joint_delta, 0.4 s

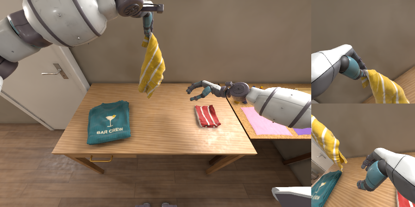R joints 60 70 -74 105 122 -21 12, 631 -226 1037, -8 81 -58, 100 10 0, 50, tips 22 23 153, 30 93 155, 6 93 155. L joints 98 39 -75 112 41 -76 65, 743 34 1359, 42 -6 -91, -89 14 -42, 0, tips 18 -48 154, 29 -63 155, 5 -59 154. Torso joints 568. Base. Head 0 49. Camera 106 0 1546, 66 0 -75, 0 -100 0

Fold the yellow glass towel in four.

R498499500498501500499501t500500500i500500500m500499500 L503509505572509458533500t507466486i499522490m501509495 T501 B500500500
